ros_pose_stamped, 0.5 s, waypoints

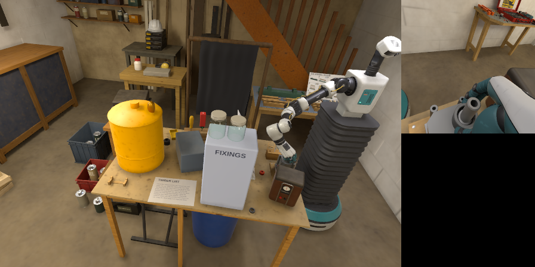R 392 -522 153, -23 26 -94, 77 64 -2, 34, tips 16 21 124, 23 70 125, 7 71 125, -10 43 56, -22 42 51. Base. Camera 1457 -1053 1038, -82 -2 -57, -6 100 5
pose: {position: {x: 0.3919, y: -0.5221, z: 0.1535}, orientation: {x: -0.421, y: -0.890, z: -0.068, w: 0.162}}
gripper: {position: 0.0345}
thumb: {thumb_x: 0.0159, thumb_y: 0.0211, thumb_z: 0.1245}
index: {index_x: 0.0234, index_y: 0.0700, index_z: 0.1254}
middle: {middle_x: 0.0066, middle_y: 0.0711, middle_z: 0.1252}
ring: {ring_x: -0.0100, ring_y: 0.0433, ring_z: 0.0556}
little: {little_x: -0.0219, little_y: 0.0420, little_z: 0.0505}
base: {forward: 0.0000, left: 0.0000, turn_left: 0.000}

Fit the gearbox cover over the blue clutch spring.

pose: {position: {x: 0.3923, y: -0.5231, z: 0.1510}, orientation: {x: -0.403, y: -0.897, z: -0.070, w: 0.168}}
gripper: {position: 0.0195}
thumb: {thumb_x: 0.0197, thumb_y: 0.0562, thumb_z: 0.1124}
index: {index_x: 0.0216, index_y: 0.0520, index_z: 0.1196}
middle: {middle_x: 0.0061, middle_y: 0.0547, middle_z: 0.1190}
ring: {ring_x: -0.0103, ring_y: 0.0427, ring_z: 0.0559}
little: {little_x: -0.0214, little_y: 0.0416, little_z: 0.0509}
